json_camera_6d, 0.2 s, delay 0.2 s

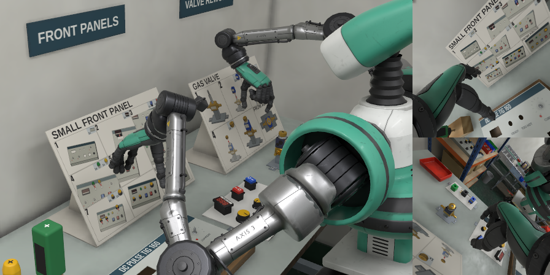R 149 -93 1602, -5 91 42, 92 20 -34, 37, tips 15 11 125, 15 82 126, 6 43 74, -10 40 66, -22 39 60. L -139 82 1198, -4 91 41, 78 28 -56, 96, tips 15 12 123, 21 -106 124, 4 -106 125, -13 -107 122, -28 -104 102. Base. Camera 779, 4 -91 -41
{"right": {"position": [0.149, -0.093, 1.602], "rotation": [0.398, -0.368, 0.841, 0.916, 0.205, -0.344], "gripper": 0.037, "thumb": [0.015, 0.011, 0.125], "index": [0.015, 0.082, 0.126], "middle": [0.006, 0.043, 0.074], "ring": [-0.010, 0.040, 0.066], "little": [-0.022, 0.039, 0.060]}, "left": {"position": [-0.139, 0.082, 1.198], "rotation": [0.624, -0.295, 0.724, 0.780, 0.285, -0.557], "gripper": 0.096, "thumb": [0.015, 0.012, 0.123], "index": [0.021, -0.106, 0.124], "middle": [0.004, -0.106, 0.125], "ring": [-0.013, -0.107, 0.122], "little": [-0.028, -0.104, 0.102]}, "base": [0.000, 0.000, 0.000]}

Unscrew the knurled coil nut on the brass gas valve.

{"right": {"position": [0.195, -0.092, 1.634], "rotation": [0.942, -0.103, 0.320, 0.333, 0.401, -0.853], "gripper": 0.037, "thumb": [0.015, 0.011, 0.125], "index": [0.015, 0.082, 0.126], "middle": [0.006, 0.043, 0.074], "ring": [-0.010, 0.040, 0.067], "little": [-0.021, 0.039, 0.060]}, "left": {"position": [-0.139, 0.082, 1.198], "rotation": [0.624, -0.294, 0.724, 0.780, 0.285, -0.557], "gripper": 0.096, "thumb": [0.015, 0.012, 0.123], "index": [0.021, -0.106, 0.124], "middle": [0.004, -0.106, 0.125], "ring": [-0.013, -0.107, 0.122], "little": [-0.028, -0.104, 0.102]}, "base": [0.000, 0.000, 0.000]}
